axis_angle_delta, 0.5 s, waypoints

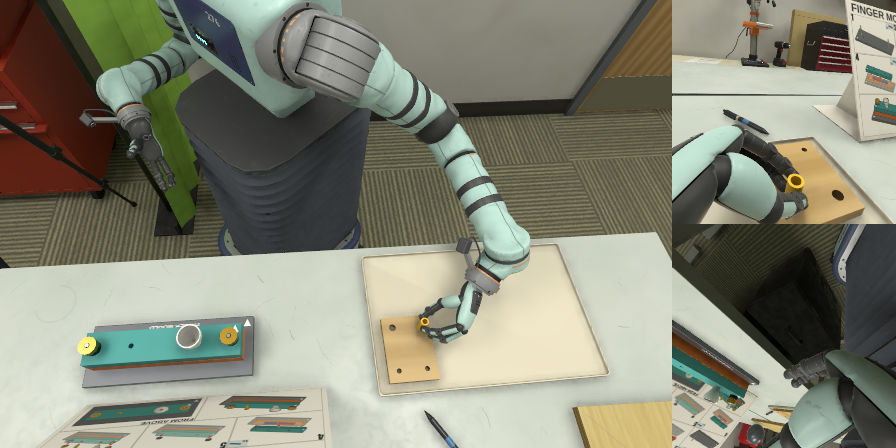R 306 -18 134, 43 87 25, -21 36 -91, 81, tips 13 -10 103, 18 89 104, 3 90 105. L 127 566 44, 59 -51 -62, -66 -75 0, 11, tips 13 -27 104, 18 -50 105, 3 -50 105. Base. Camera 417 578 792, -38 -33 -87, -69 72 3

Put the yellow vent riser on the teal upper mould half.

right position: 0.0 0.0 0.0
left position: 0.0 0.0 1.2; gripper: 0.0; thumb: 0.1 -1.1 -0.4; index: -0.1 0.8 -0.2; middle: 0.0 0.3 -0.1
base: 0.0 0.0 0.0
